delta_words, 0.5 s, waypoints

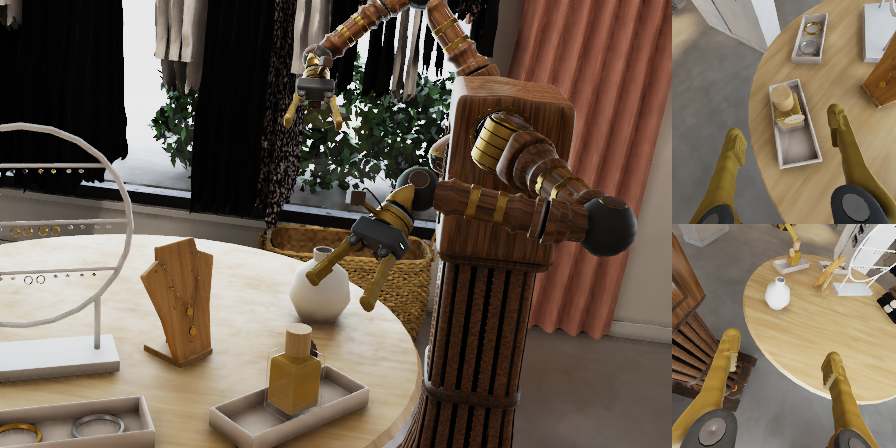R -16 371 1887, 2 57 -82, -100 3 -1, 100. L 53 484 1187, -54 65 -54, -71 0 71, 100. Camera 674, 3 31 95, 100 -9 0

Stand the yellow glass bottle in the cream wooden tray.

done
